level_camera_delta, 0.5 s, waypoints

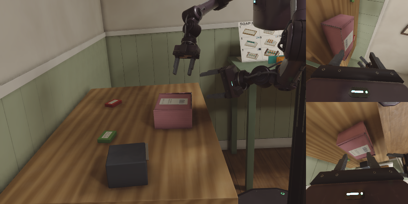R 106 309 1299, -29 82 -49, 86 0 -51, 59. L 182 323 1110, -83 22 50, -25 -97 2, 80. Base. Camera 483, -2 32 95, 100 7 0

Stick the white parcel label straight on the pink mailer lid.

R511474550500499500521 L500500500500500500500 B500500500
